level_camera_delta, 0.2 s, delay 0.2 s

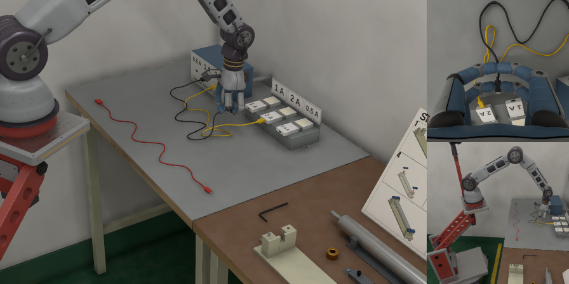R 62 1029 1847, -8 100 -3, -31 0 95, 0, tips 19 -6 131, 18 5 131, -18 11 130, -18 -12 130. Base. Camera 1096, 1 52 85, 100 -2 0

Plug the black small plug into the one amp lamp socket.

R523521532499473501500t500519483i500473476m500473480r500527480 B500500500
